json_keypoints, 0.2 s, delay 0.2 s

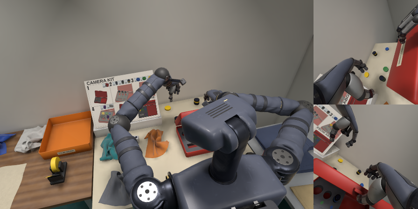R 531 -189 255, 31 -1 -95, 95 -2 31, 61, tips 15 7 125, 21 83 125, 4 83 125, -13 83 121, -27 86 109. L 644 -25 270, 0 0 -100, -77 64 0, 59, tips 15 -10 124, 24 -84 125, 6 -84 125, -10 -40 66, -22 -39 59. Base. Camera -230 222 977, 75 -12 -64, -22 -97 -7
{"right": {"points": [493.7, -187.5, 368.5, 492.6, -187.8, 241.9, 569.8, -189.7, 267.2], "thumb": [14.8, 6.6, 124.6], "index": [21.0, 82.8, 125.4], "middle": [4.0, 83.0, 125.4], "ring": [-12.7, 83.3, 121.5], "little": [-27.2, 85.8, 109.0]}, "left": {"points": [644.5, -25.4, 390.0, 613.7, 0.1, 270.2, 674.6, -50.2, 269.8], "thumb": [14.6, -10.0, 124.3], "index": [24.0, -83.9, 125.2], "middle": [6.0, -84.0, 125.1], "ring": [-9.8, -40.2, 65.8], "little": [-21.5, -39.5, 59.2]}, "base": [0.0, 0.0, 0.000]}

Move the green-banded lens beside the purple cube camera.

{"right": {"points": [495.2, -188.3, 369.1, 493.6, -188.0, 242.4, 570.7, -190.0, 267.4], "thumb": [15.3, 8.9, 124.7], "index": [21.0, 84.3, 125.4], "middle": [4.1, 84.5, 125.4], "ring": [-12.7, 84.8, 121.5], "little": [-27.2, 86.7, 109.0]}, "left": {"points": [653.8, -39.2, 389.5, 623.6, -12.8, 269.6, 683.4, -65.1, 269.4], "thumb": [14.6, -10.1, 124.2], "index": [23.9, -83.7, 125.2], "middle": [5.9, -83.7, 125.2], "ring": [-9.8, -40.2, 66.0], "little": [-20.7, -39.6, 59.4]}}
